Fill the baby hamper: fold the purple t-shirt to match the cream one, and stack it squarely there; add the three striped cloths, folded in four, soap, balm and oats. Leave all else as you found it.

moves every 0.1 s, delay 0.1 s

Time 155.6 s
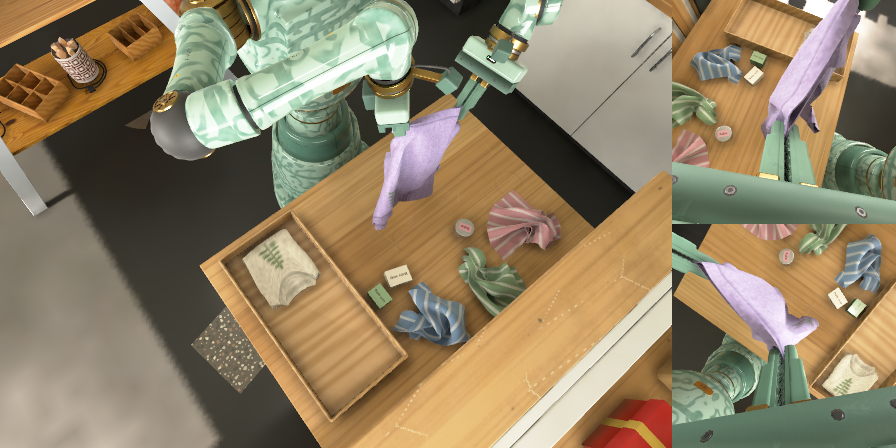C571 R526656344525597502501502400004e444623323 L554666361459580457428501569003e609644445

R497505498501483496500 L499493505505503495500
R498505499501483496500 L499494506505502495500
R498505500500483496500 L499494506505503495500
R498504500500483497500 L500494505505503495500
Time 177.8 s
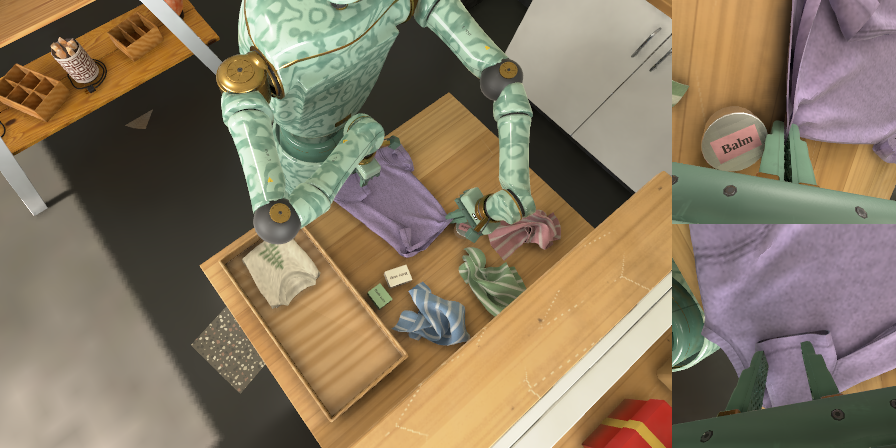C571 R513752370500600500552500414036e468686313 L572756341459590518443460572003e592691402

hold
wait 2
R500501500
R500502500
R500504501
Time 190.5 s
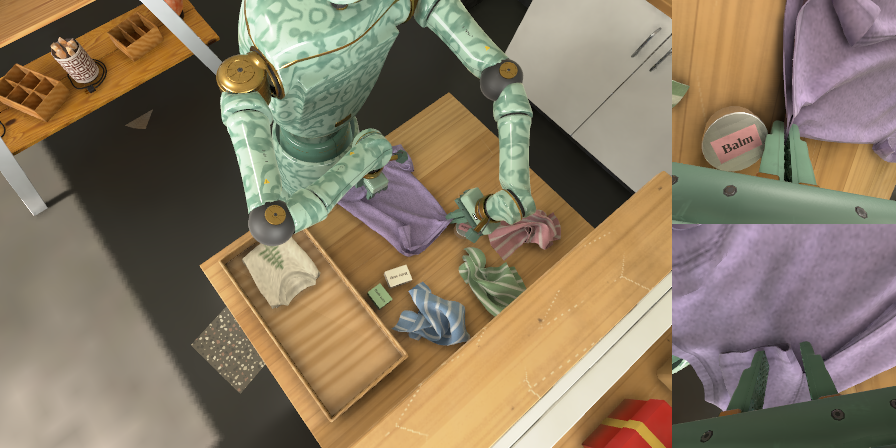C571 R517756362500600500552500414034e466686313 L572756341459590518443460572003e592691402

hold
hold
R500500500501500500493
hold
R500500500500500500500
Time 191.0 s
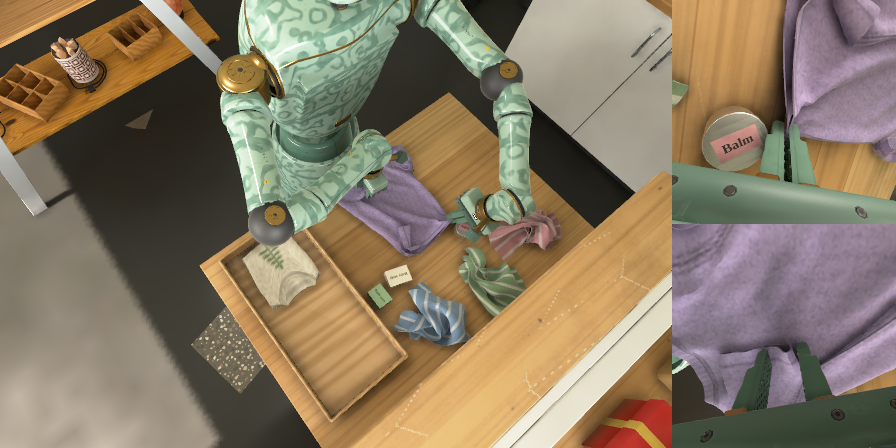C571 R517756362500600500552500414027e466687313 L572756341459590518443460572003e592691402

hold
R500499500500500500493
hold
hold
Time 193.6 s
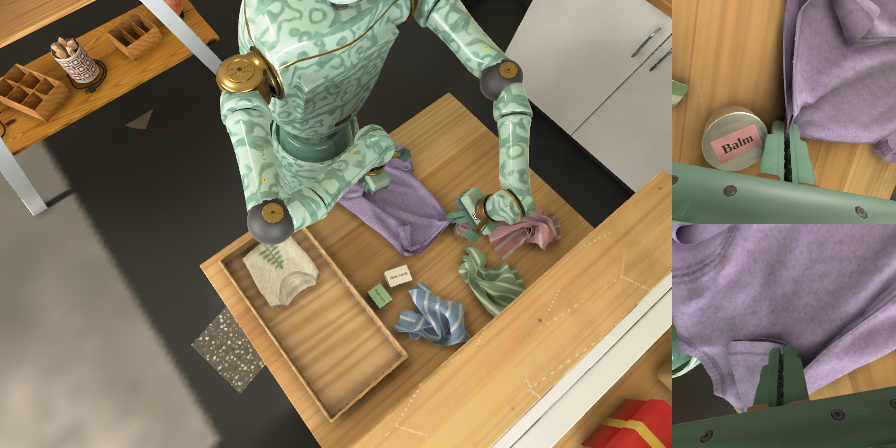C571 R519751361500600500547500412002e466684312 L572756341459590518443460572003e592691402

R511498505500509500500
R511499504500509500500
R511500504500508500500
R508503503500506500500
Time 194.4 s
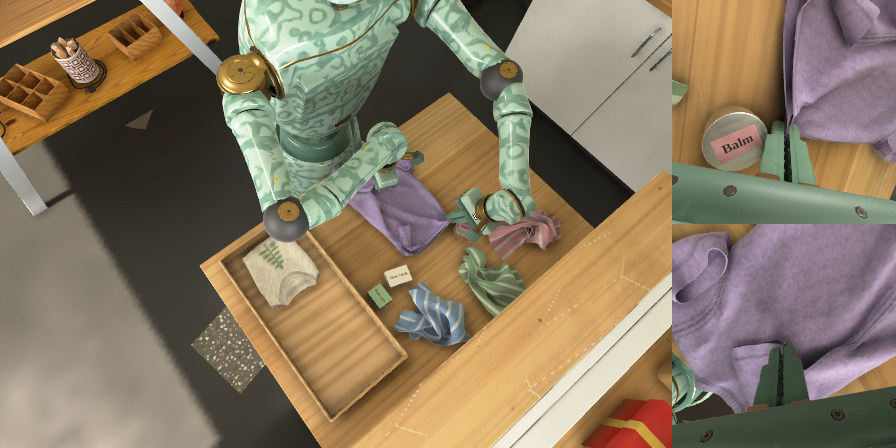C571 R526753364500600500528500404002e473687315 L572756341459590518443460572003e592691402

hold
hold
hold
R500503500499500500500
R500505500499500501510
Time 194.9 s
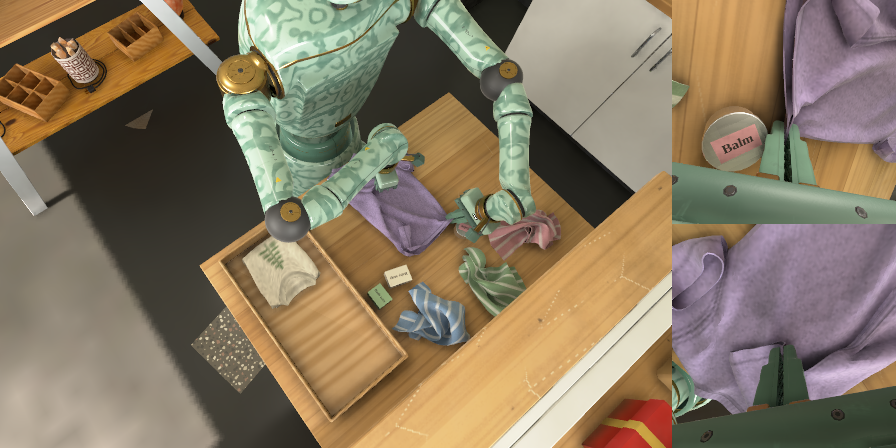C571 R526754364500600500526500403002e474688315 L572756341459590518443460572003e592691402

R500503500500500501507
R500500500500500500500
hold
R500500500500500500509
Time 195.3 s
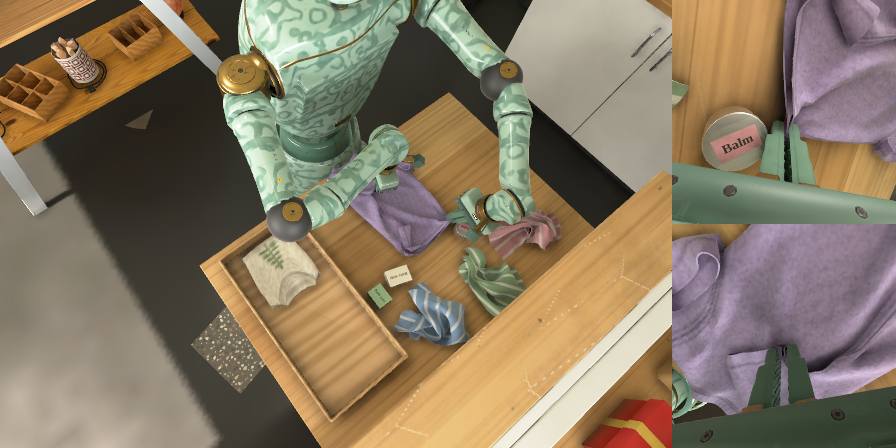C571 R526755364499600500526500403009e474689315 L572756341459590518443460572003e592691402

hold
hold
hold
R500498501
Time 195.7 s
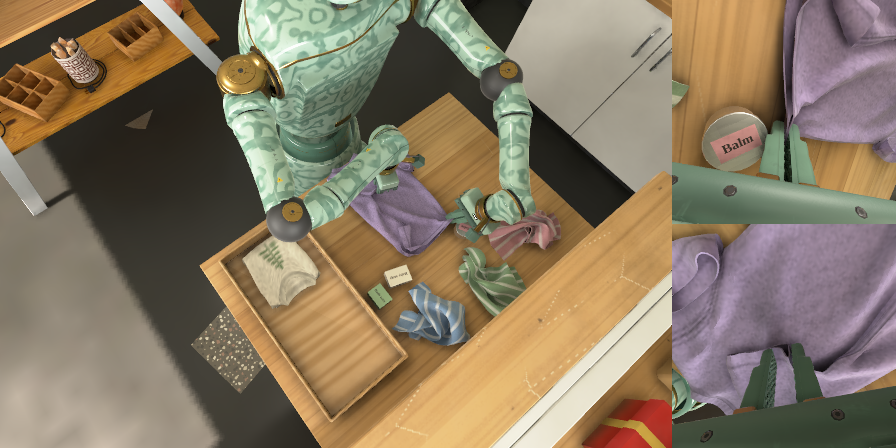C571 R526755364499600500526500403018e474689315 L572756341459590518443460572003e592691402

R500492500500498499500
R500485499500497499500
R500481498500497500503
R501481498499497501500
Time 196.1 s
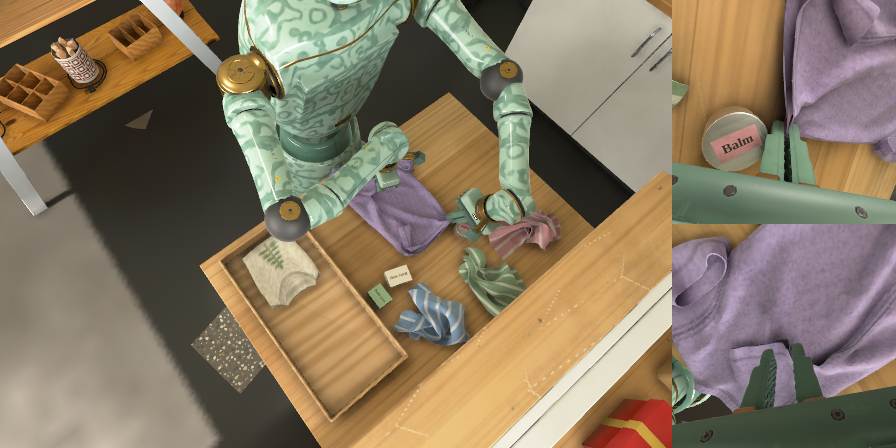C571 R527751364500600500529500404018e474687315 L572756341459590518443460572003e592691402

R500488499500498501500
R500495500500499500500
hold
hold
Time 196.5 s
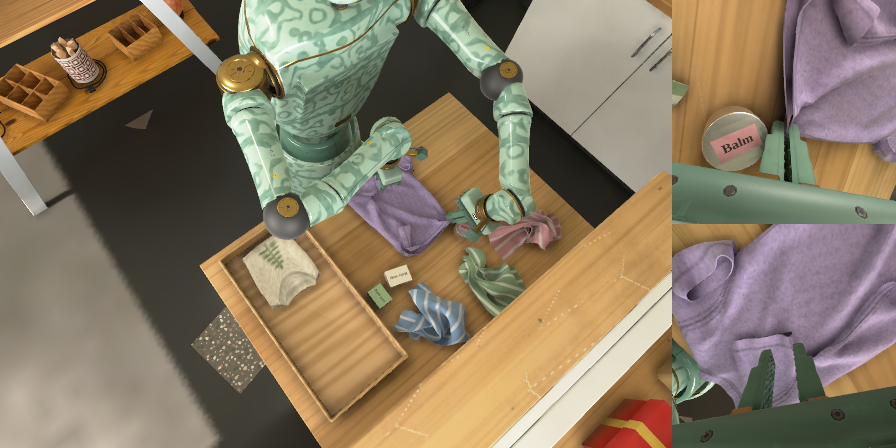C571 R527747363500600500531500405021e474683315 L572756341459590518443460572003e592691402

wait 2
R501499499500494500500
R501498497500488500500
R501498495500485500500
R501497494500485500500
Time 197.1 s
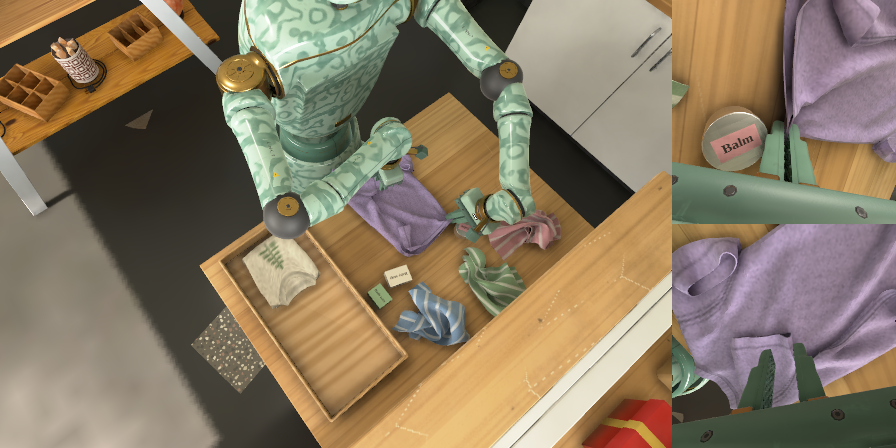C571 R527747362500600499542500409021e473681314 L572756341459590518443460572003e592691402

R502497493500485500500
R502496492500485500503
R502496492500485500500
R502496492500486500500
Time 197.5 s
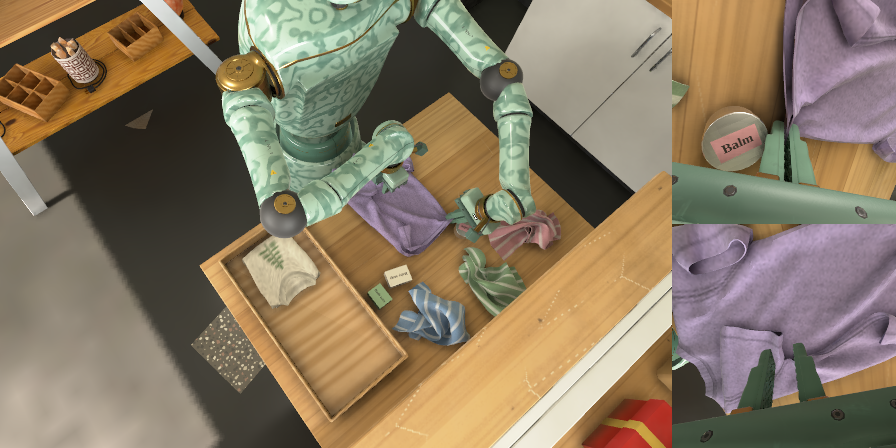C571 R528745359500600500559500419023e473679314 L572756341459590518443460572003e592691402

R502496491500486500500
R502495491500485500500
R503495490500485500500
R503495490500485500500
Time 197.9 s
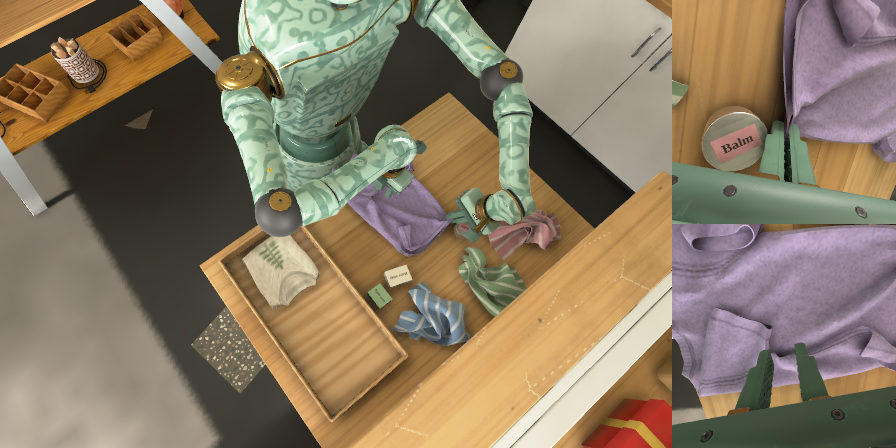C571 R529744356500600500575500434024e471676314 L572756341459590518443460572003e592691402

R503495490500485500500
R502495490500486500500
R503495489500486500500
R503495489500485500503
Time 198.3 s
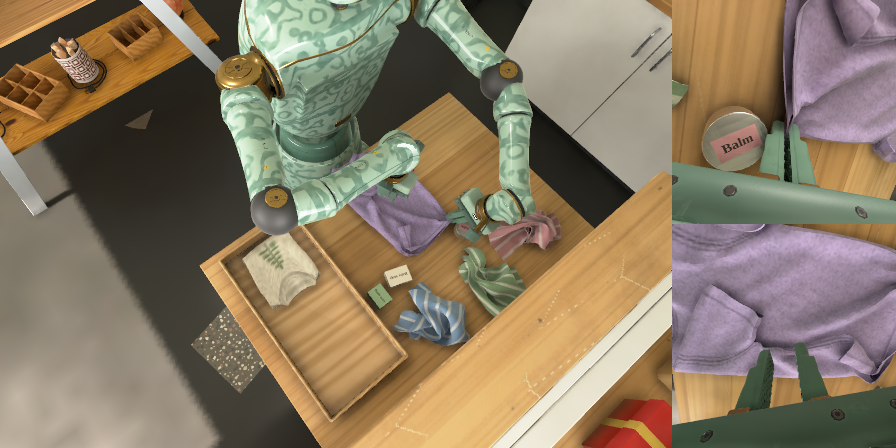C571 R530742351500600500588500452024e470673314 L572756341459590518443460572003e592691402

R503495490500485500500
R503495490500486500500
R502495490500486500500
R502495489500485500500
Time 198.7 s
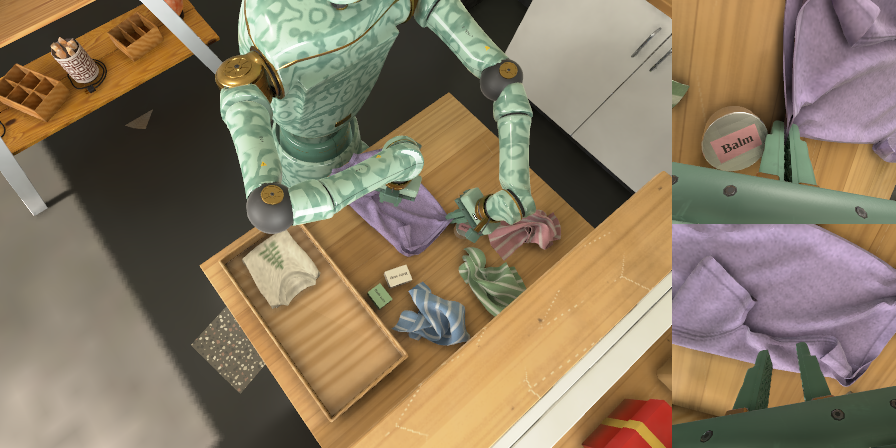C571 R532740346500600500596500473027e468670314 L572756341459590518443460572003e592691402

R502495490500485500500
R503496491500486500500
R503496491500486500500
R502496492500485500503
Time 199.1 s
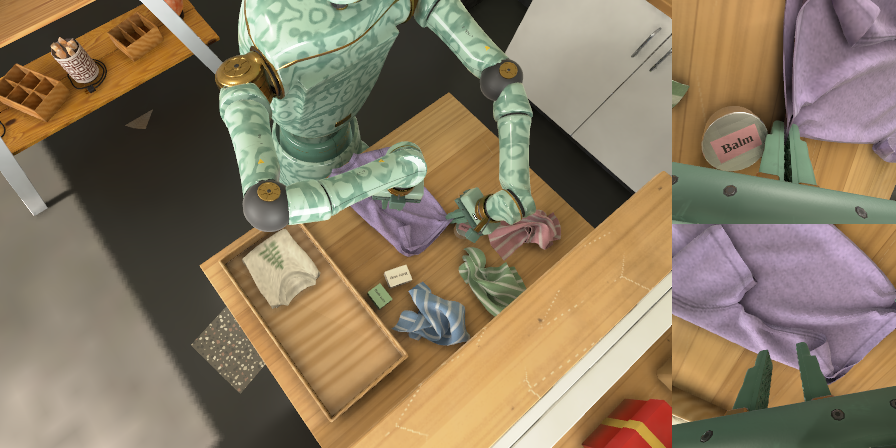C571 R533738342500600500600500494027e467668314 L572756341459590518443460572003e592691402

R502496492500485500500
R502497493500486500500
R501497494500486500500
R501497495500485500500
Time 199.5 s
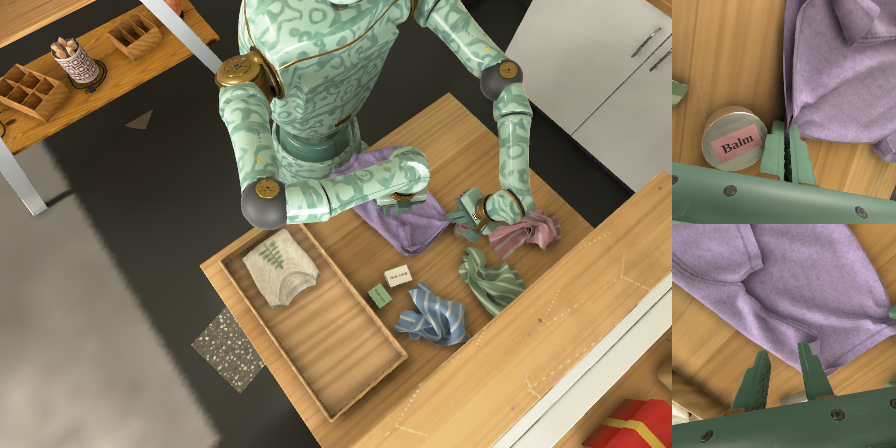C571 R534737338500600500599500516030e467666314 L572756341459590518443460572003e592691402

R501497496500485500500
R501498497500486500500
R500499498500492500500
hold
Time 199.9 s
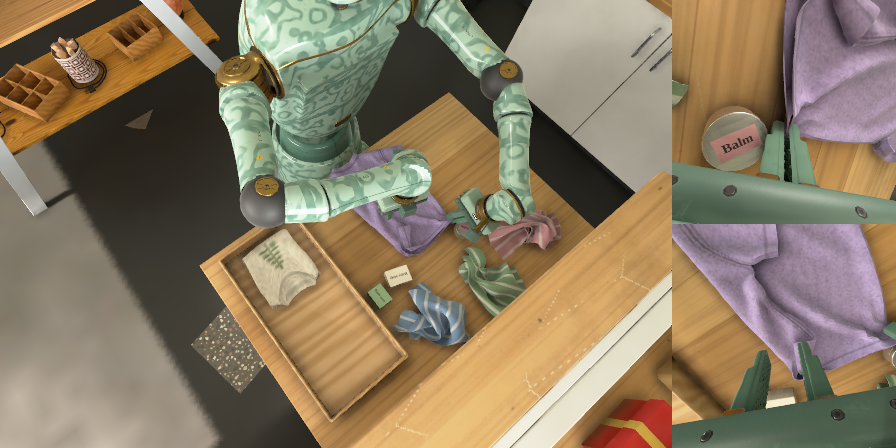C571 R534736336500600500593500537030e467664314 L572756341459590518443460572003e592691402

hold
hold
R501501501500503495500
R501502500501507490500
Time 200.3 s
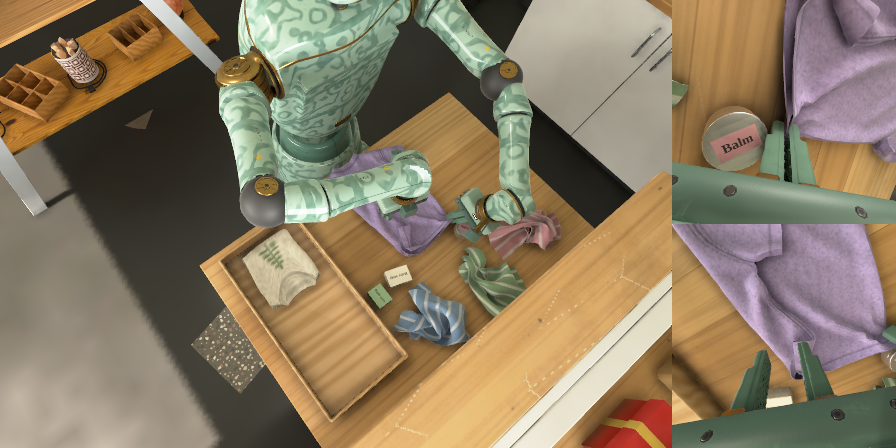C571 R534736336500600500592500539030e467664314 L572756341459590518443460572003e592691402

R500503499502509488500
R500504499502509489500
R500505499501508489500
R500506499501508489500
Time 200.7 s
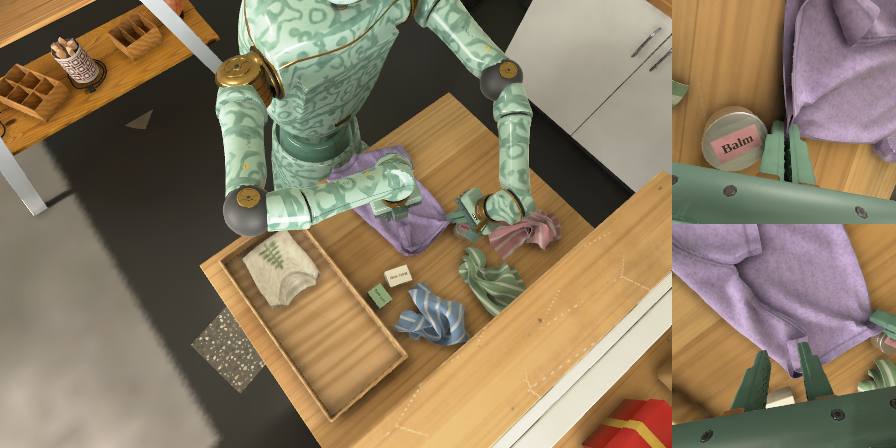C571 R535738336517599502595483527030e459669312 L572756341459590518443460572003e592691402

R500506499502508488500
R499506498502508488500
R499506498501509489500
R499507498501509489500
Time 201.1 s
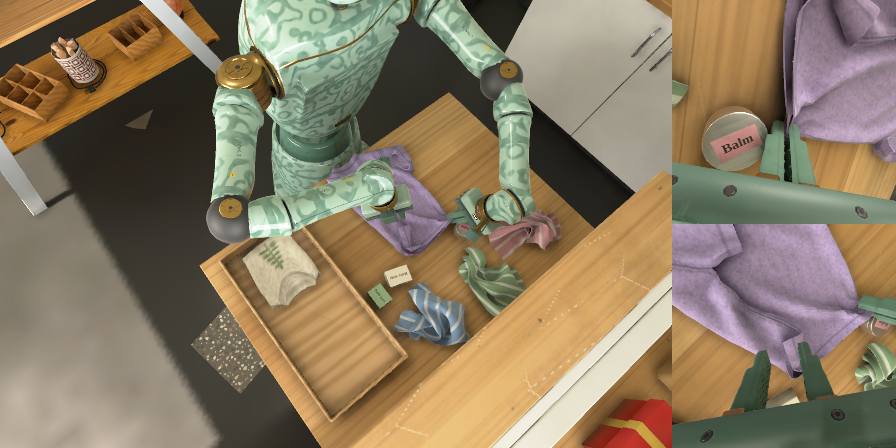C571 R534740335533594501593467515030e450675310 L572756341459590518443460572003e592691402

R500507498502508489500
R500507498502508489500
R500507498501508488500
R500508499501508488500
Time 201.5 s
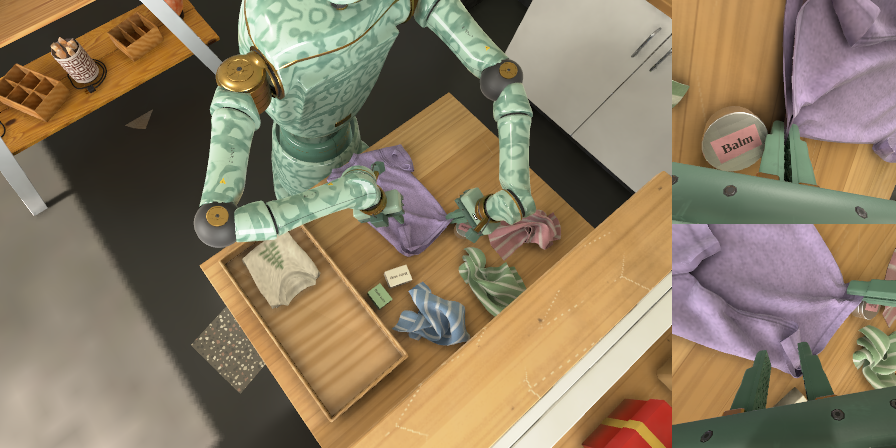C571 R534744334548588498588452502030e442682310 L572756341459590518443460572003e592691402

R500508499502509489500
R502508499502508490500
R505510499501505493500
R507513499
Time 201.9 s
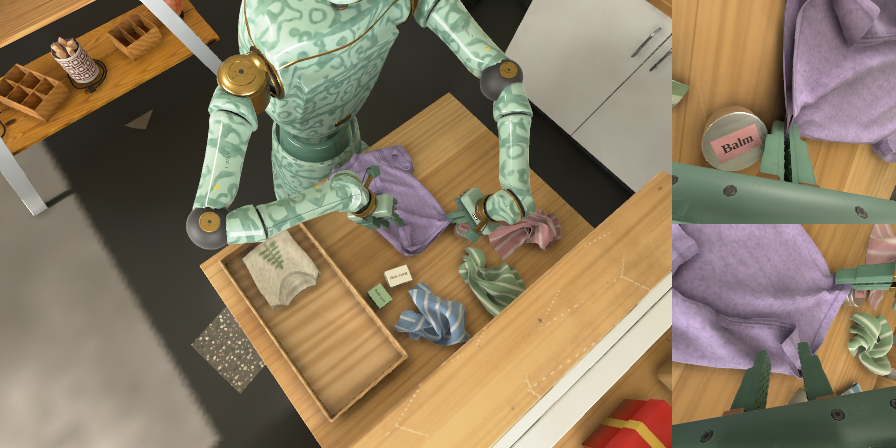C571 R535748333560579493579439491030e435689312 L572756341459590518443460572003e592691402

R510512499
R511510499
R510505499
R508502499
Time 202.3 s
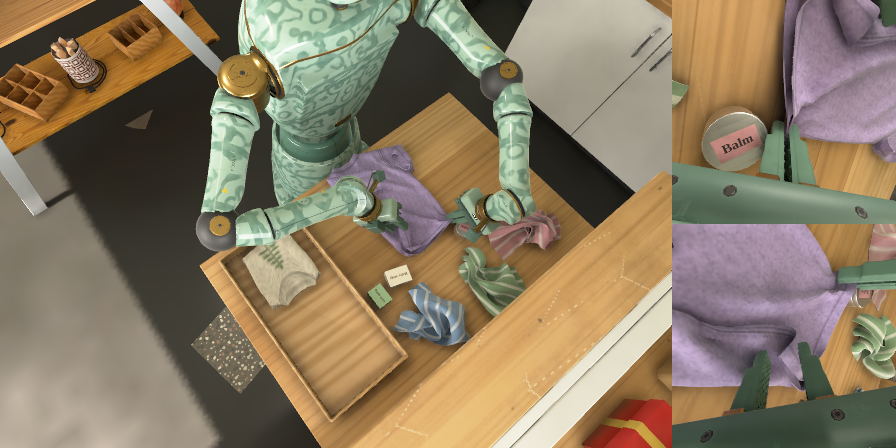C571 R539753332561579493578438491030e438693312 L572756341459590518443460572003e592691402

R507500500
R506499499
R503499500
hold
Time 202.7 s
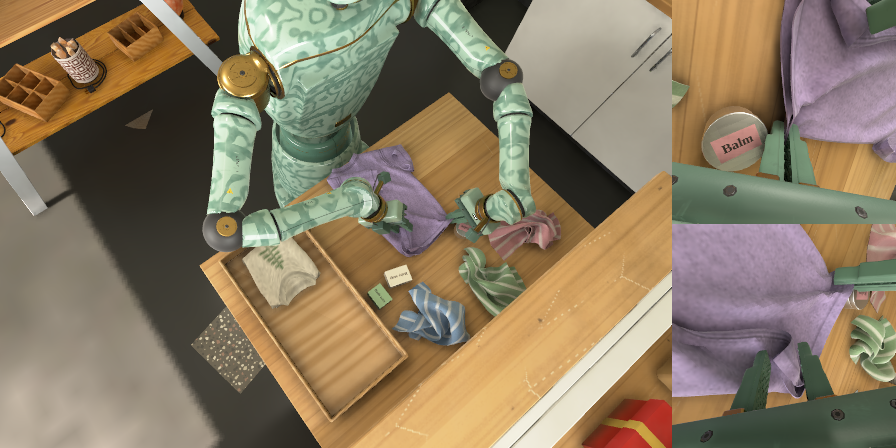C571 R542753332561579493578438491030e442694312 L572756341459590518443460572003e592691402

hold
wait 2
R500499500500500500489
hold
hold
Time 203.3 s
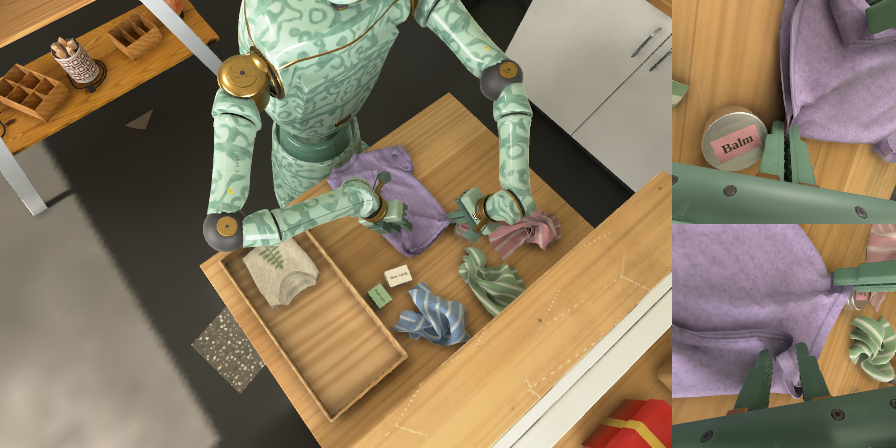C571 R542753332561579493578438491019e442694312 L572756341459590518443460572003e592691402

hold
R500500501500500500491
hold
hold
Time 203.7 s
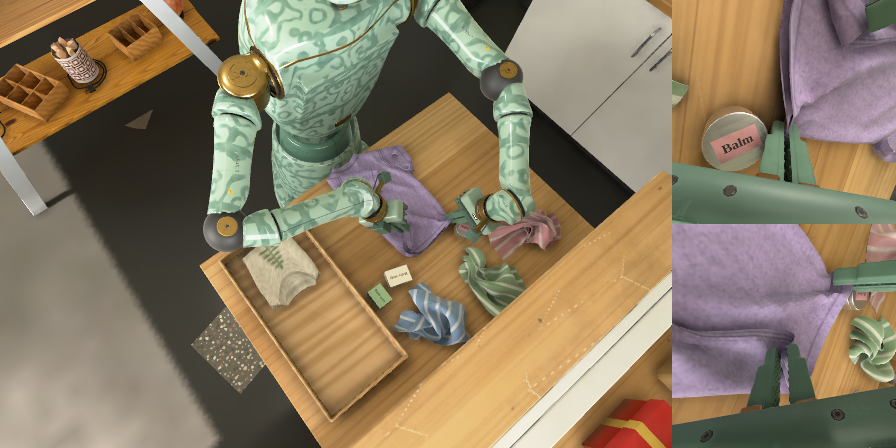C571 R542753332561579493578438491010e442694312 L572756341459590518443460572003e592691402

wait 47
R500499500499500500495
R500499500499500500495
hold
hold
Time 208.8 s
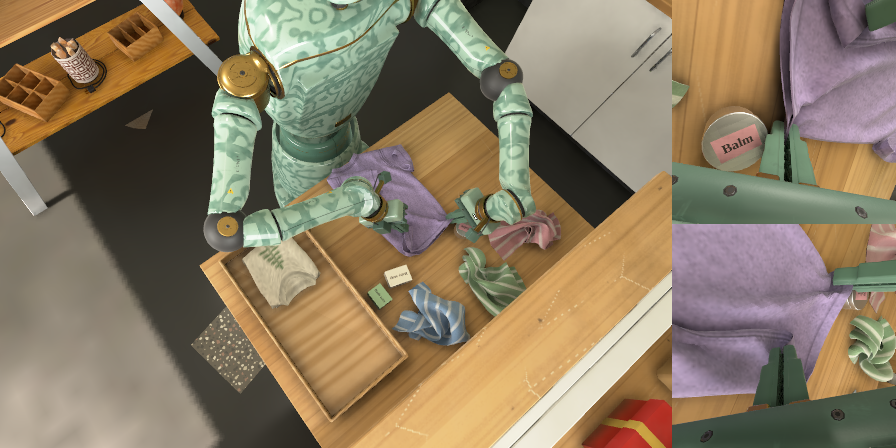C571 R542753332561579492578438491002e442694312 L572756341459590518443460572003e592691402

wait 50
R503496500501501504500
R507492499502503507500
R511490497502504509500
R511491497502504510500
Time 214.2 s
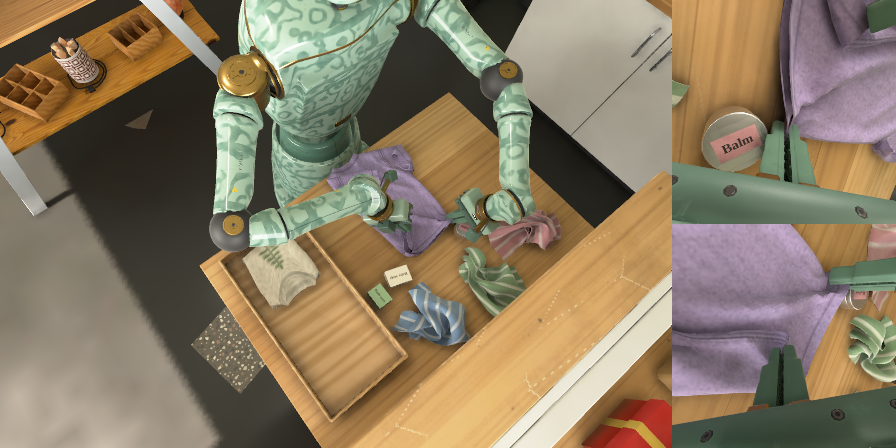C571 R544751332556583492582444488002e446692311 L572756341459590518443460572003e592691402

R512495495502505510500
R511500493502507509500
R510502491502508509500
R508504491502508509500
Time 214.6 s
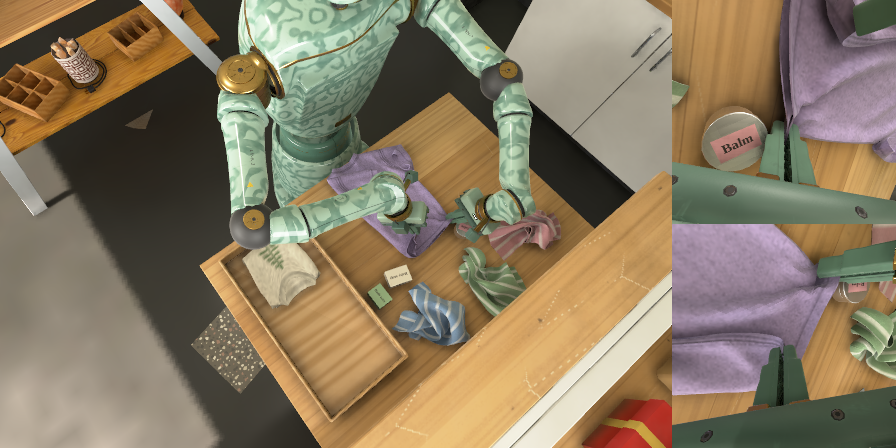C571 R549749329543590491587456479002e457687311 L572756341459590518443460572003e592691402

R505505492501507507500
R502506493501507505500
R500506493501506504500
R499506495502505504500
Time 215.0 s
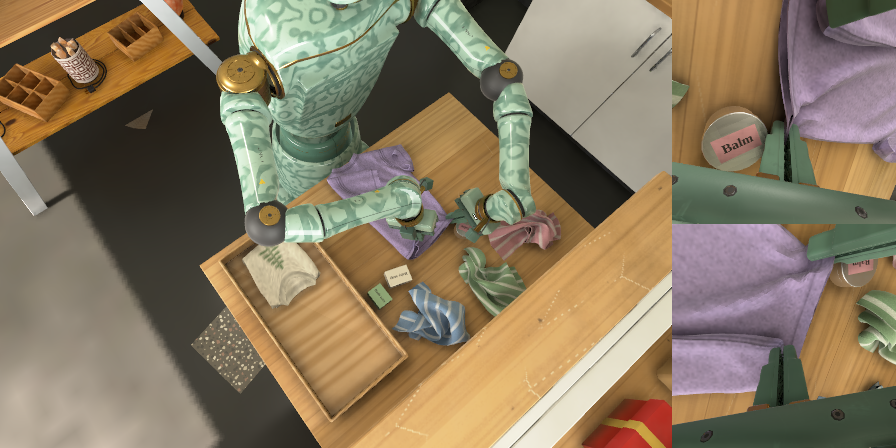C571 R551752325533594489588466468002e464686312 L572756341460590518443460572003e592691402

R499503498501503503500
R499501499
hold
hold
hold
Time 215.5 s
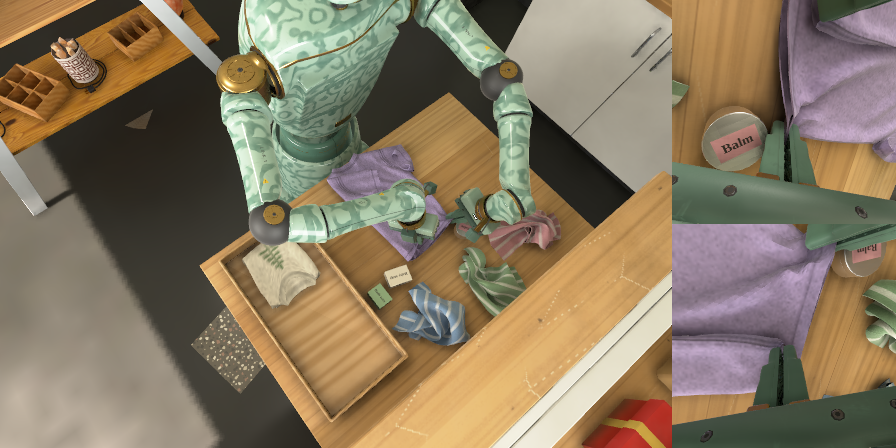C571 R551753324529595489588469465002e466686313 L572756341459590518443460572003e592691402

hold
R500499501500500500507
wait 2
R500499500500500500497
hold
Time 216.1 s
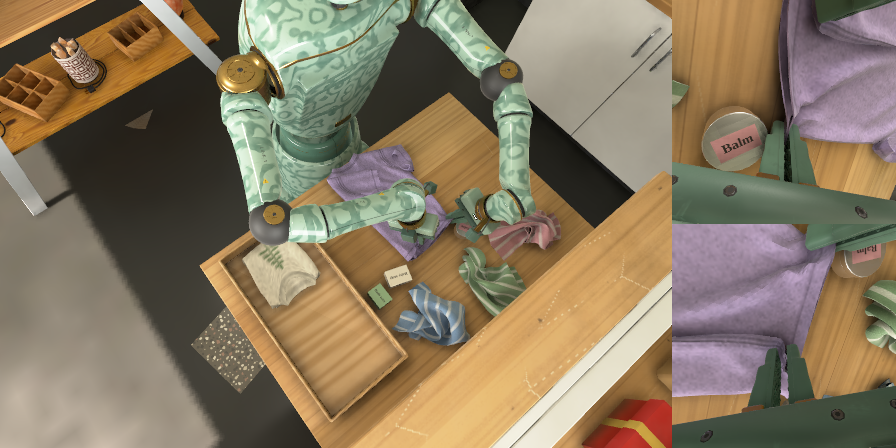C571 R551753324529595489588469465005e466686313 L572756341459590518443460572003e592691402

R500500500500500500506
hold
hold
R499499501500500500508
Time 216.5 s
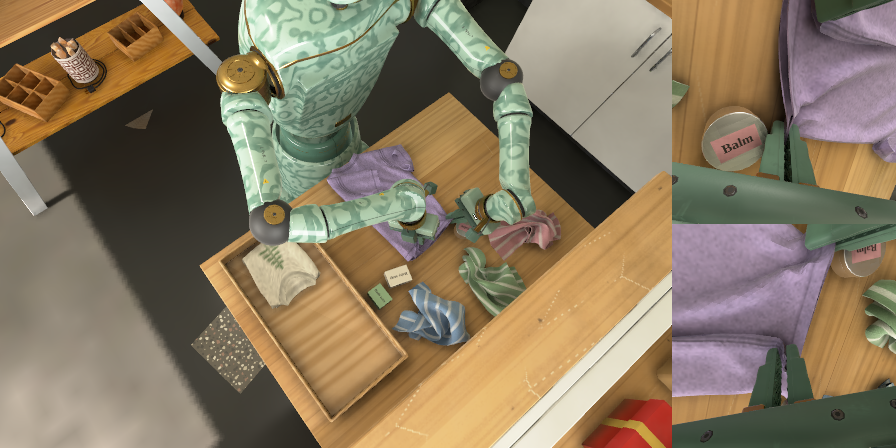C571 R551753324529595489588469465007e466686313 L572756341459590518443460572003e592691402

hold
R501499499
R504497496
R507495495
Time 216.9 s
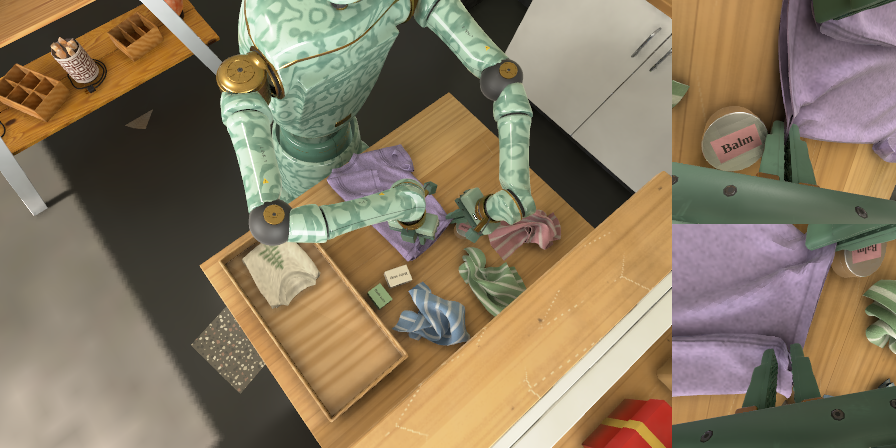C571 R551753324529595489588469465015e466686313 L572756341459590518443460572003e592691402

R508492494
R506489495499501500503
R502483497
R498478501
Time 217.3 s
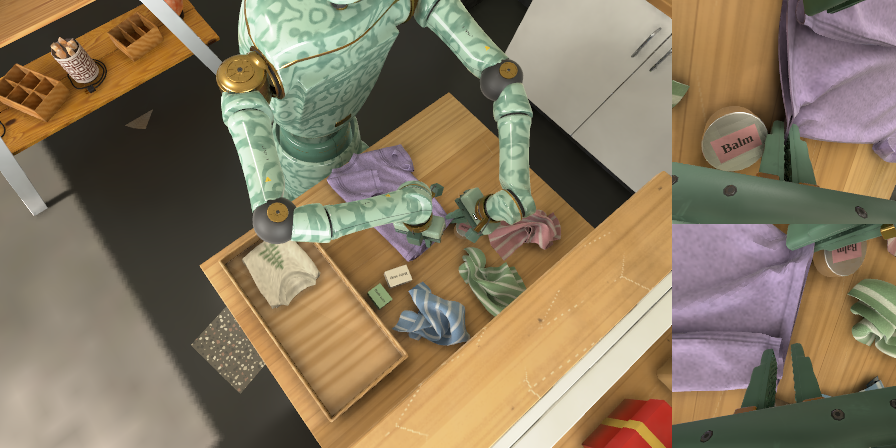C571 R554750322529595489588469464018e469684313 L572756341459590518443460572003e592691402

R495477502
R496481502
R498489502
hold
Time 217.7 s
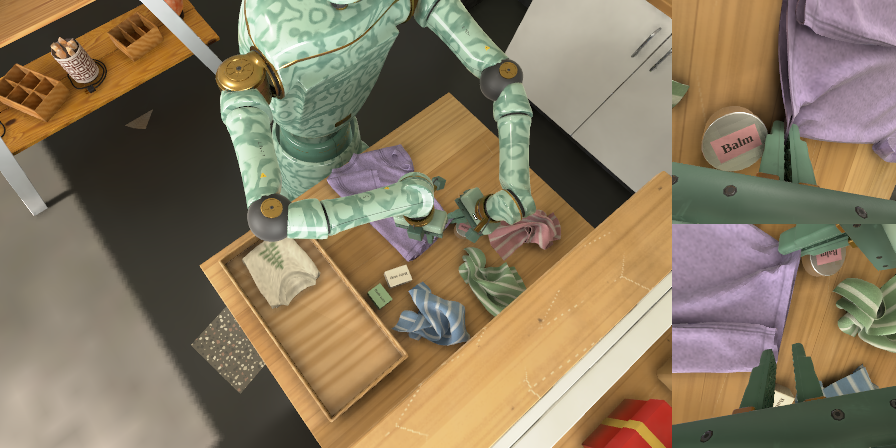C571 R553741322529595488588469464018e467679313 L572756341459590518443460572003e592691402

hold
R496496507501494501505
R493492515501488502509
R490488522500486503500
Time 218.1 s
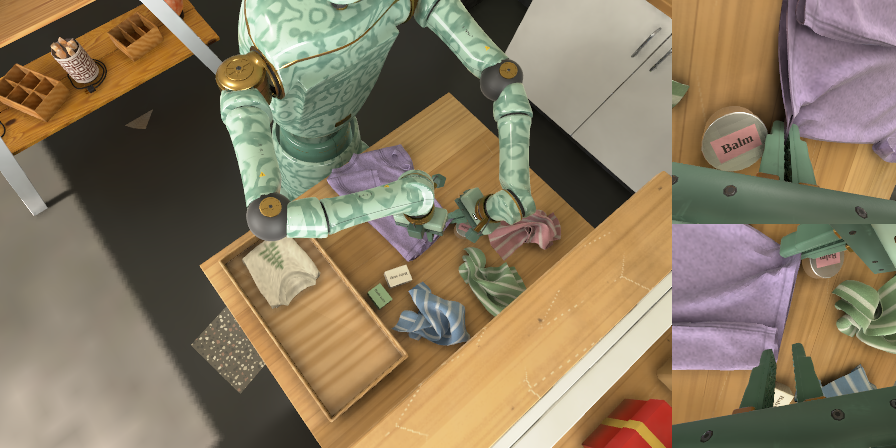C571 R552740323528595490589470467023e466678312 L572756341459590518443460572003e592691402

R489487525500486503504
R487485528500486503500
R486484530501486503504
R486485533501486503500
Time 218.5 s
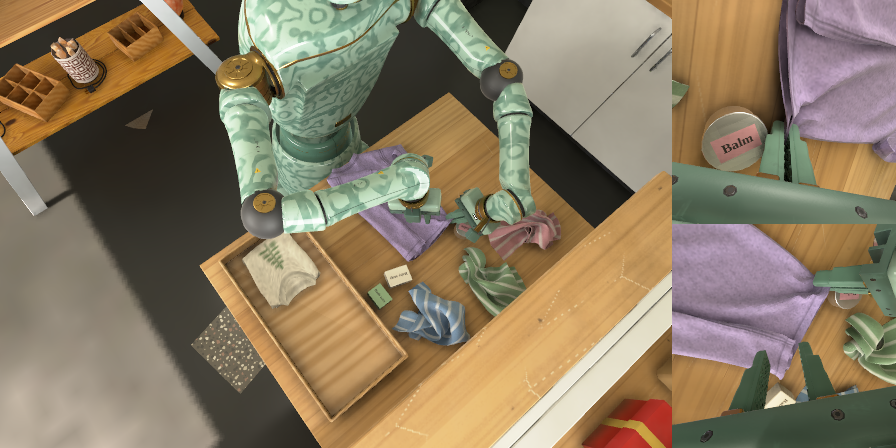C571 R548734334527596495595473487031e465674312 L572756341459590518443460572003e592691402

R486487533501485503505
R487491533501485504500
R488494532500486503500
R490497533500486502500
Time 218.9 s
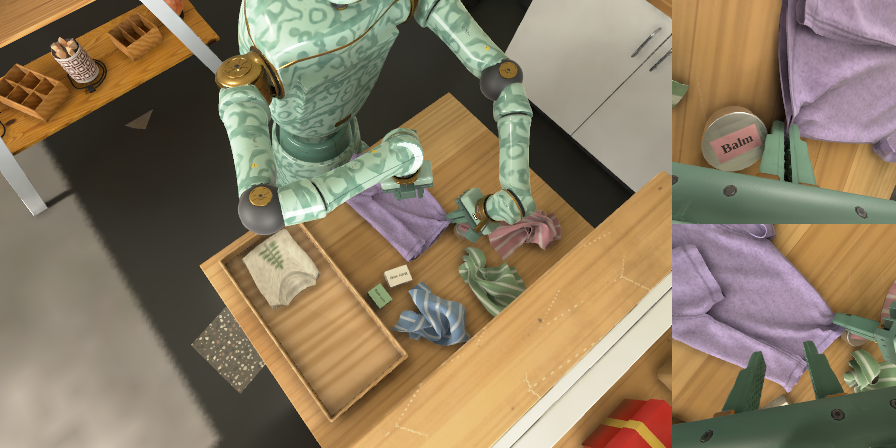C571 R542729347522597502597477507040e466669313 L572756341459590518443460572003e592691402

R491500534500486502500
R492502535500486502500
R492503537500486501503
R493504537500486501500
